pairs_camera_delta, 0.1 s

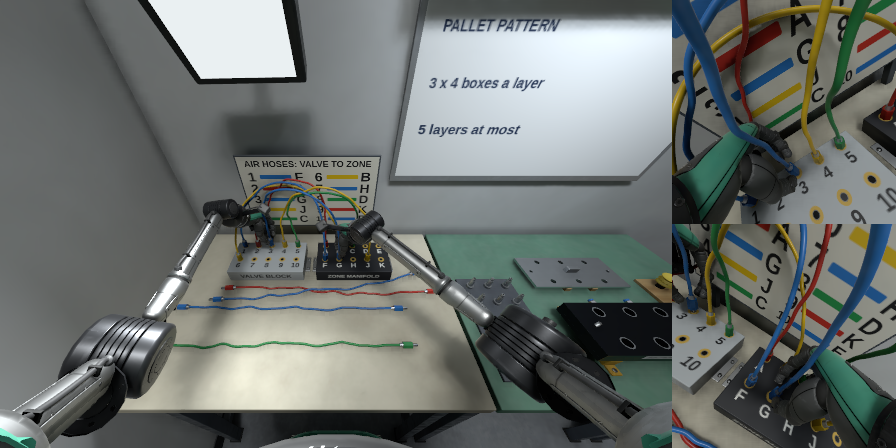R 14 86 716, -18 76 62, -8 -64 76, 19, tips 15 30 124, 24 64 126, 7 64 125, -10 40 66, -22 39 59. L -228 45 760, 20 76 62, -7 64 -77, 25, tips 15 -27 124, 24 -67 125, 7 -67 125, -10 -40 67, -21 -39 59. Base. Head 0 40. Camera 616, 0 -76 -65

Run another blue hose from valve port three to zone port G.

R: position x=+0 y=+0 z=+0 thumb thumb_x=+0 thumb_y=+0 thumb_z=+0 index index_x=+0 index_y=+0 index_z=+0 ring ring_x=+0 ring_y=+0 ring_z=+0 little little_x=+0 little_y=+0 little_z=+0 | L: position x=+0 y=+0 z=-1 rotation rx=-0.1 ry=+0.0 rz=+0.0 thumb thumb_x=+0 thumb_y=+1 thumb_z=+0 index index_x=+0 index_y=+0 index_z=+0 middle middle_x=+0 middle_y=-1 middle_z=+0 ring ring_x=+0 ring_y=+1 ring_z=-1 little little_x=+1 little_y=+0 little_z=+0 | base forward=+0 left=+0 turn_left=+0.0
